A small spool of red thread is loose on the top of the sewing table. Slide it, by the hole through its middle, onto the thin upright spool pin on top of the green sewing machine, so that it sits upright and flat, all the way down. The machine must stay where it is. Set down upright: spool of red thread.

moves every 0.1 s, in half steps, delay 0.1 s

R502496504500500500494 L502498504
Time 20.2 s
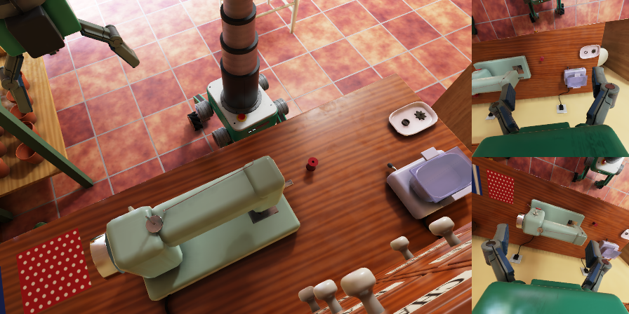C563 R452575314500600500587500549116e469513398 L555577371500600500587500549116e573516455

R511506509498500500500
R527522515496502500487
R548542523494504497500
R567558529494504497494 L502496504
R577568534494504497500
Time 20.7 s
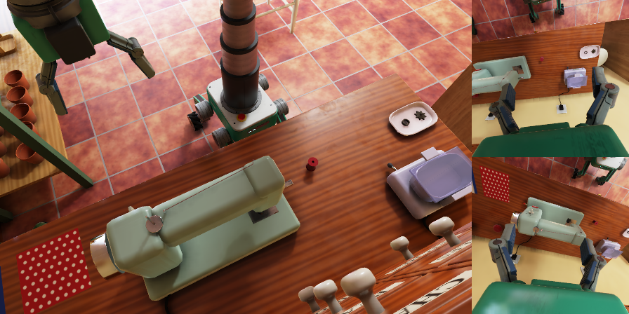C563 R458582317501600497588500548099e473514401 L555577371500600500587500549116e573516454

R579572534492504497494e528504523
R577572536492504497500e502494520
R577572536492504495494e487488513
R577572534490506495500e483490504
R577572534490506495494e494498497
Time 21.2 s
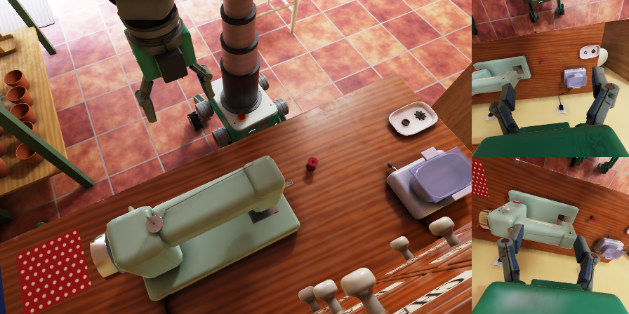C563 R479602325503600491590501544085e478513408 L555577371500600500587500549116e573516454

R579570534490506495500e499504492
R579572534490506495494e509508487
R579572534490506495500e512512481
R577572534490506495494e522518478
R577572534490506495500e532526481
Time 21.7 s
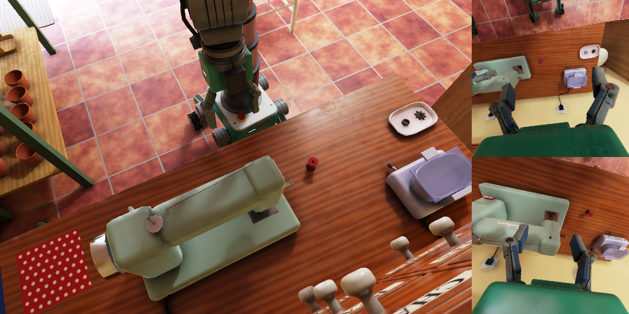C563 R499622333506598482592501539069e479514407 L555577371500600500587500549116e573516454

R577570534490504495500e540532482
R558552528e524526478
R529522515496502498500e495508471
R506502505e471496467
Re465496464
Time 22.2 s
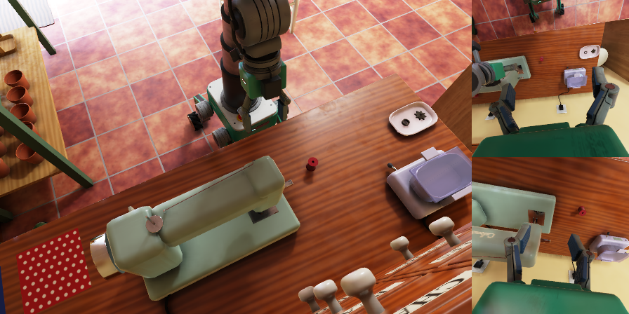C563 R513635339508597476593501535067e484519403 L556577371500600500587500549116e573516454

Re467498467
Re467500467
Re469502467
Re469502467
R500496502500500500493e467504467
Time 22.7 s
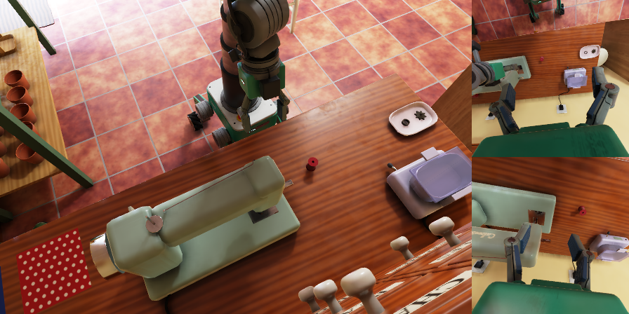C563 R513635339508597477593501536067e475517396 L555577371500600500587500549116e573516454

R519516510498502500500e501516474
R550546521494504497500e555534491
R554548524e563534496
R532524517e522522484
Re479508470
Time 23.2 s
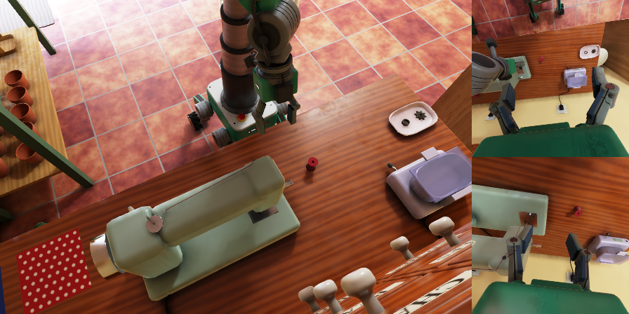C563 R521643342508596474594501534060e480522392 L555577371500600500587500549116e573516454

Re464506460
Re462510456
Re458514454
Re455518449
Re451522445
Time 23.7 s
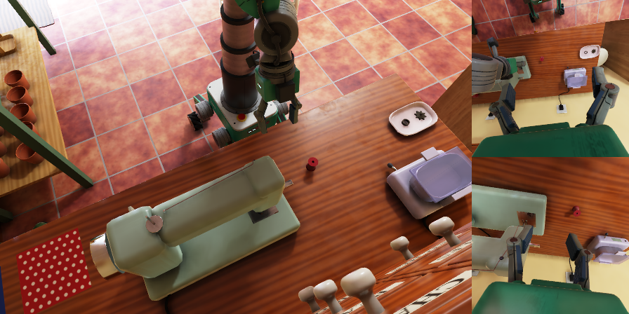C563 R521643342509596474594501534059e469524381 L555577371500600500587500549116e573516454

Re447528442
Re444536438
R514512505498500500495e475542449
R543542514494502497500e545542476
R568570523492504497500e599548500
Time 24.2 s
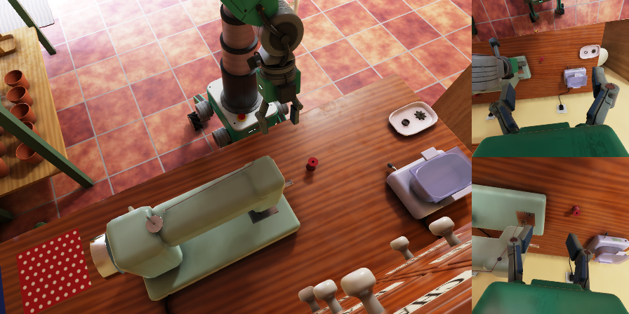C563 R523645342509596473594501534059e460530371 L555577371500600500587500549116e573516454

R578580524492504497500
R575584516494504497500
R570586507494502497500
R561588496496502498500e577586496
R552586485e556592485
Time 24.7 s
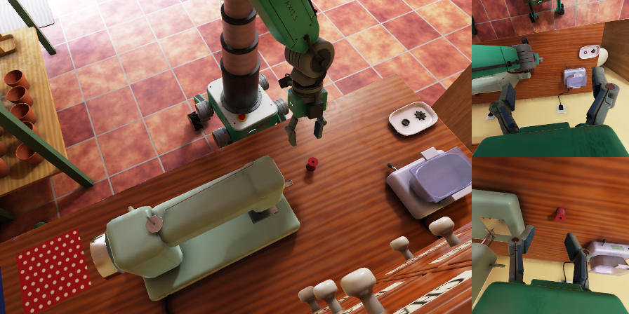C563 R542667345509594468595501530054e486544373 L556577371500600500587500549116e573516455

R538574478498500498500e536584481
R522550480
R512528485
R505512492
R500506498
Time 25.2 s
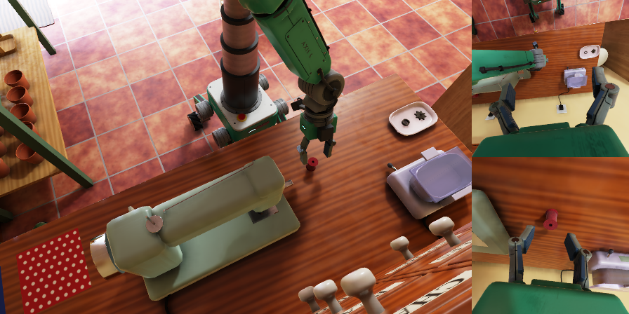C563 R549682340510594467595501530055e495562370 L555577371500600500587500549116e573516454

R500500498
R500498500
hold
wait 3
R500494504
hold
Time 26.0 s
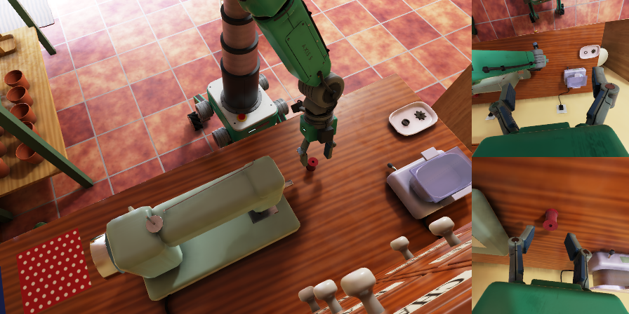C563 R549683340510594467595500530055e495563369 L555577371500600500587500549116e573516454

hold
hold
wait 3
R496514504
R494532503
R494536503
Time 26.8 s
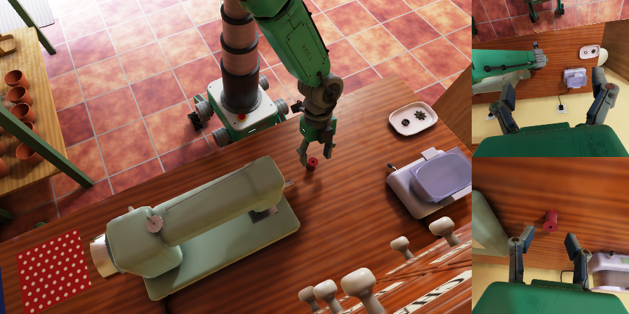C563 R549685340510594467595500530054e496563370 L555577371500600500587500549116e573516454

R498526502
R498514502
R500506502
hold
hold
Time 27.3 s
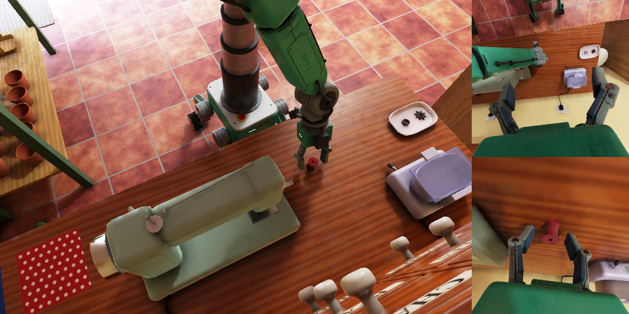C563 R549691340510594467595500530055e498568370 L555577371500600500587500549116e573516454

hold
R498498504500500500460
R498498504500500500460
R500498502500500500460
R500496502500500500460
R498496502500500500472
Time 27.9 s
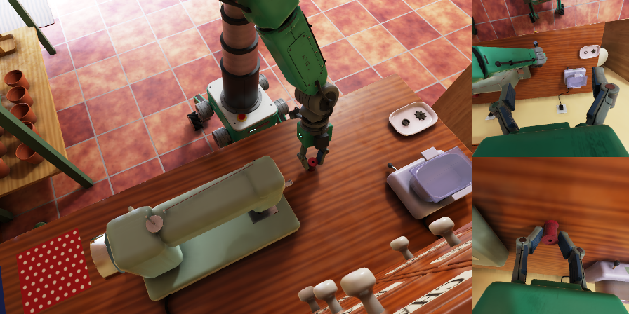C563 R549691340510594467595500530027e498568370 L555577371500600500587500549116e573516454

hold
hold
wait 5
R498476504e490490495
R494452503e479470492
R484422500e467446493
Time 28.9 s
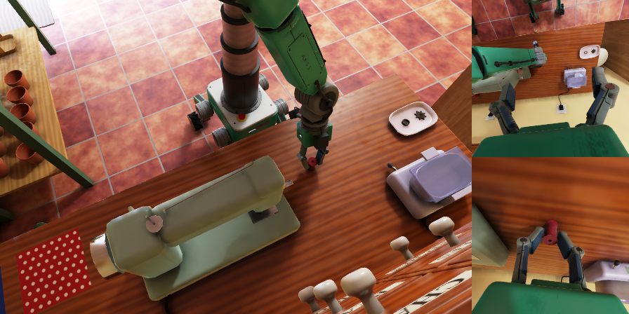C563 R548689340510594467595500530025e498567370 L555577371500600500587500549116e573516454

R472408501500502500500e454430495
R458400502500504500500e444422498
R446404501e436424498
R438406500500504500500e430424501
R436408500500504500500e425430503
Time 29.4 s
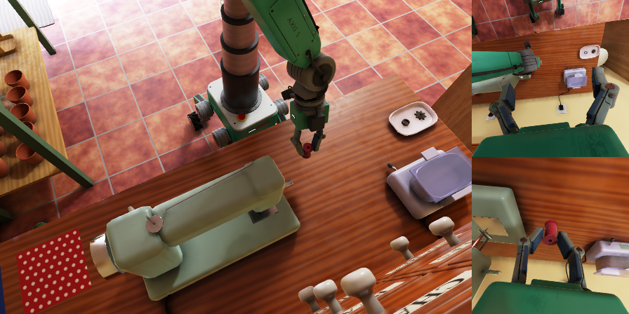C563 R538665340510594467596500528025e482543371 L555577371500600500587500549116e573516454

R434410501500504502500e419436504
R434410501502506502500
R434412499502506502500
R432410493500506502500
R433412487500506500500e403462508
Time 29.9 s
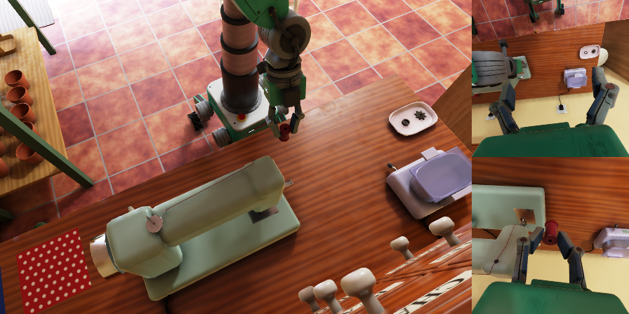C563 R523644339509594467597500524025e465529374 L555577371500600500587500549116e573516454

R434414479500506500500e397474502
R433420465500506502500
R434426453500506502500
R440434442500506502500
R442440432e429516487
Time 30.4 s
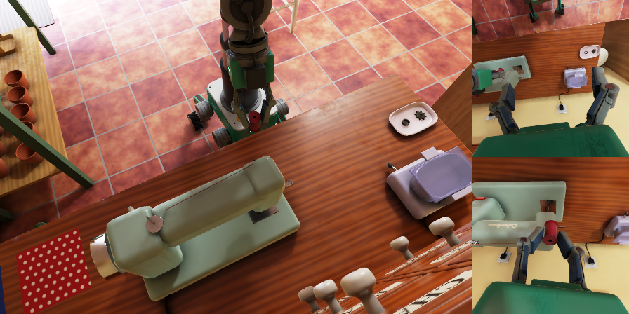C563 R506623332507594466598500520025e439521376 L555577371500600500587500549116e573516454

R448450420500504500500e442526478
R453460411500504500500e458530476
R459468405500504502500e477532472
R465476404498504502500e489536467
R469482406e497538466
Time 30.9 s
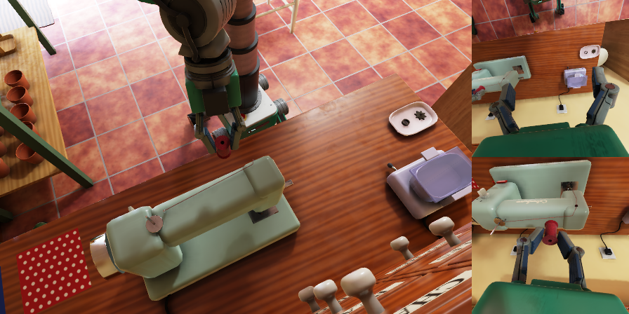C563 R492612310506594467599500517025e424527372 L555577371500600500587500549116e573516454

R474488415e505538466
R482492436
R490494459
R496494480
R501494492
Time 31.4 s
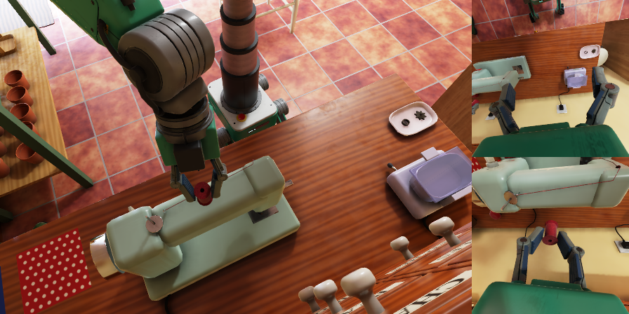C563 R486610290505594467599500515025e424534366 L555577371500600500587500549116e573516455

R502496498
hold
R500496502
hold
hold
hold
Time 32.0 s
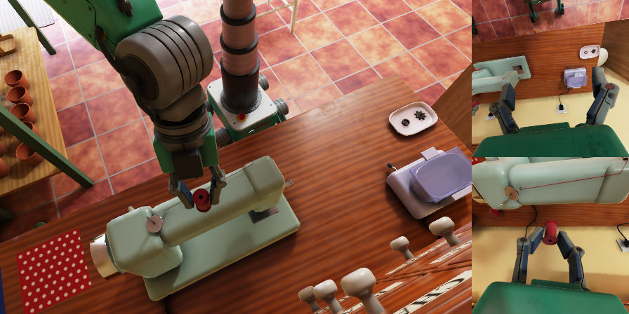C563 R486610288505594466599500515025e425535365 L555577371500600500587500549116e573516455

hold
R502496504
hold
hold
R502496504
hold
R502496504
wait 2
R470494499
R436494496
R406496493e429516505
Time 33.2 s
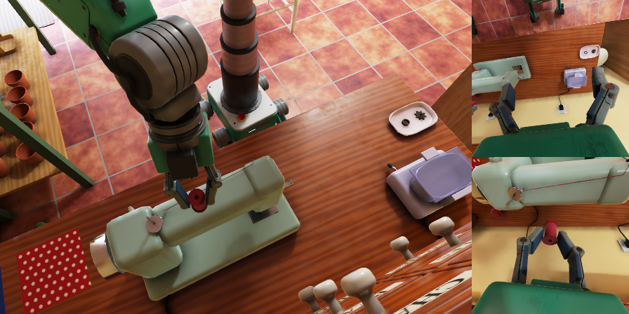C563 R482609288505594466599500515025e424535365 L556577371500600500587500549116e573516455

R398500492e427522505
R418502492e445520503
R450504495
R478502498
R492498501
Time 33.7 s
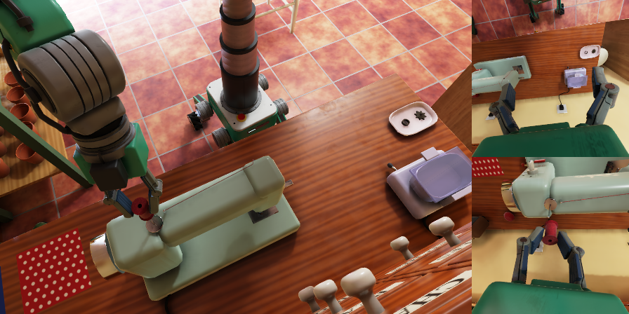C563 R462611285506594466599500515025e407538368 L555577371500600500587500549116e573516455

R498494504
hold
R500496504
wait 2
R500496504
hold
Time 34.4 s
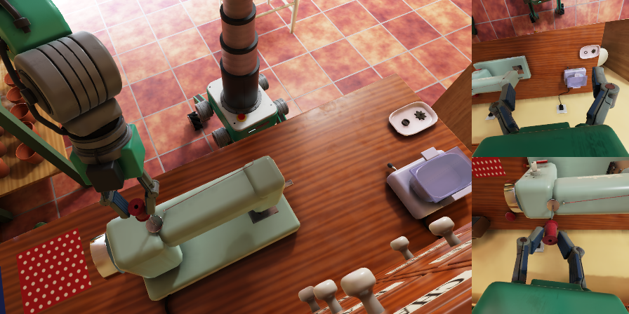C563 R461611285505594466599500515025e407538368 L555577371500600500587500549116e573516455

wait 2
R502506502
R500516502
R500520502
R500516504
R502512504
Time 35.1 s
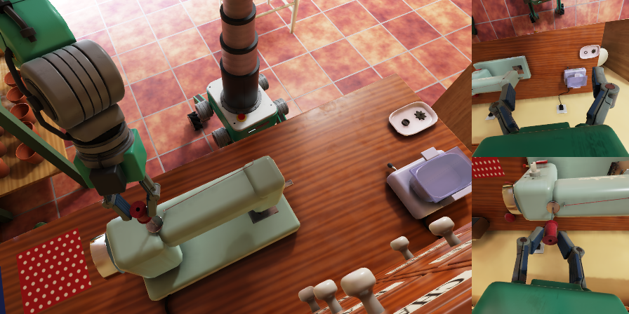C563 R461614285505594466599500515025e407539367 L555577371500600500587500549116e573516455

R502508504
R502504504
R500502504
hold
hold
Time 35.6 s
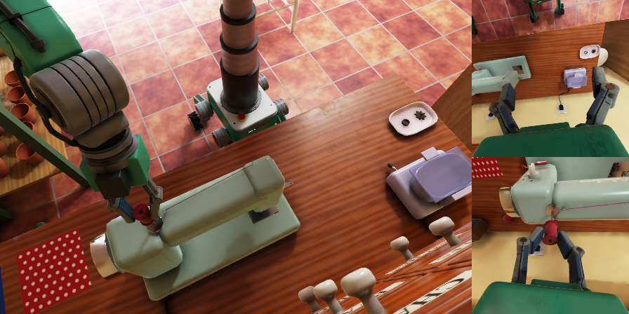C563 R461617285505594466599500515025e407540367 L555577371500600500587500549116e573516455

R502496504
hold
R502498504
R502508504
R500520504
R500530502
R500536502e504522484
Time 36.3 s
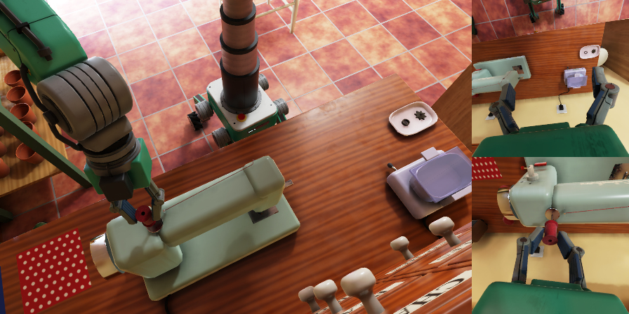C563 R461620285505594466599500515025e408540366 L555577371500600500587500549116e573516455

R500534504e504522484
R500526504e503518488
R500514504
R502506504
hold
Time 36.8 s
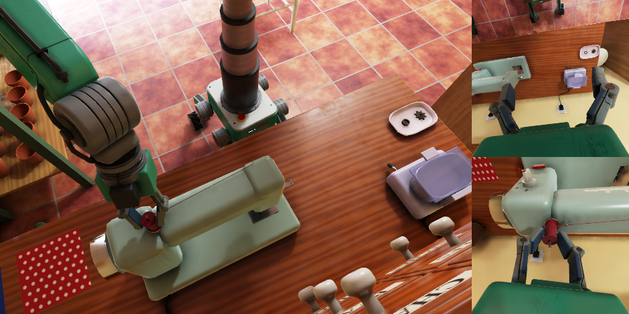C563 R461628285505594466599500515025e408543364 L555577371500600500587500549116e573516455

hold
hold
R502500504502500500531
hold
R502500504500500500500
hold
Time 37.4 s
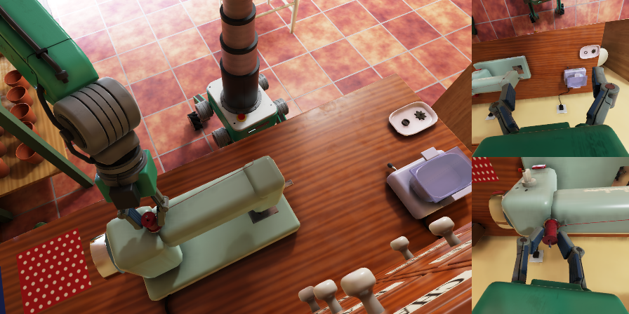C563 R461628285505594466599500515025e408543364 L555577371500600500587500549116e573516455

hold
hold
hold
hold
R499482506
R499460510
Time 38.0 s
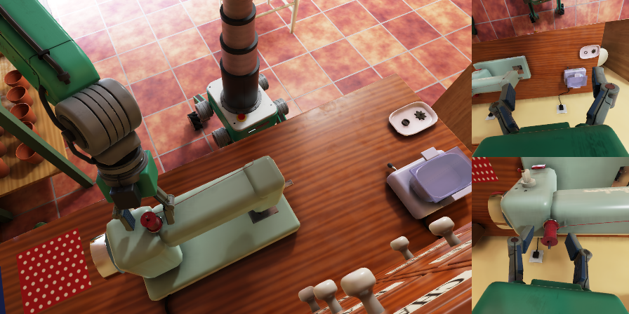C563 R461628285505594466599500515057e408543364 L555577371500600500587500549116e573516455

R498434524
R495416546e471472533
R491414565
R488428581
R488448577
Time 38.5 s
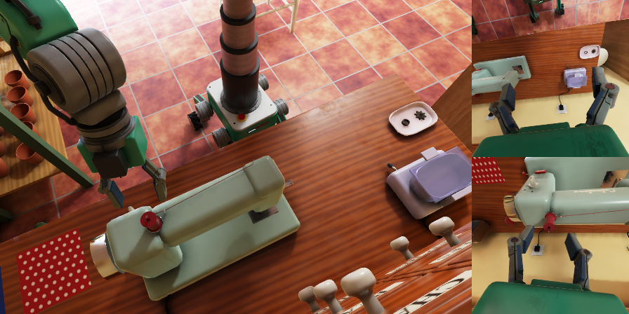C563 R460613293505594466599500515057e402537372 L555577371500600500587500549116e573516455

R492466558
R497480534e485500513
R498490520
R499494510
R499494508
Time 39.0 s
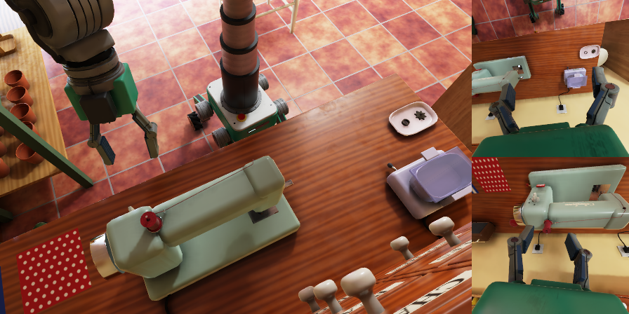C563 R458605305505594466599500515056e395533381 L555577371500600500587500549116e573516455

hold
hold
hold
hold
hold
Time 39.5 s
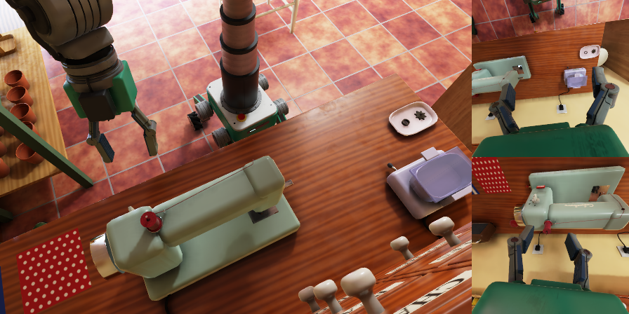C563 R458605306505594466599500515056e395532381 L555577371500600500587500549116e573516455

hold
hold
hold
hold
hold
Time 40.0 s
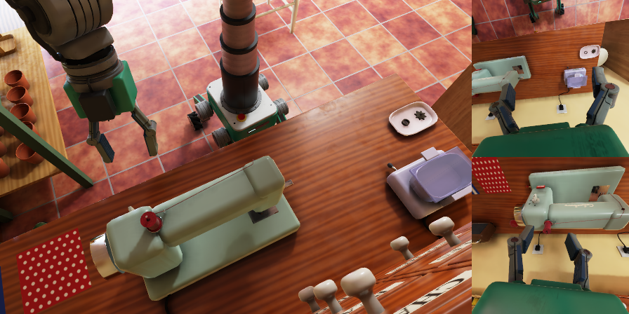C563 R458605306505594466599500515057e395532381 L555577371500600500587500549116e573516455

done
